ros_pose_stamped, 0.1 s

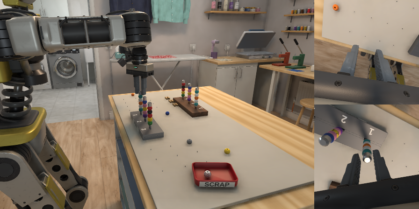R 420 54 957, 0 0 -100, -61 79 0, 25. L 418 294 1017, 0 0 -100, 9 -100 0, 30. Base. Camera 228 -818 1213, 28 90 -33, 96 -29 0
right_pose: {position: {x: 0.4203, y: 0.0540, z: 0.9572}, orientation: {x: -0.321, y: 0.947, z: 0.000, w: 0.001}}
right_gripper: {position: 0.0245}
left_pose: {position: {x: 0.4179, y: 0.2942, z: 1.0167}, orientation: {x: -0.999, y: -0.046, z: 0.001, w: 0.001}}
left_gripper: {position: 0.0303}
base: {forward: 0.0000, left: 0.0000, turn_left: 0.000}

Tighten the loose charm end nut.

right_pose: {position: {x: 0.4204, y: 0.0538, z: 0.9573}, orientation: {x: -0.505, y: 0.863, z: 0.000, w: 0.000}}
right_gripper: {position: 0.0000}
left_pose: {position: {x: 0.4178, y: 0.2941, z: 1.0167}, orientation: {x: -0.999, y: -0.046, z: 0.001, w: 0.001}}
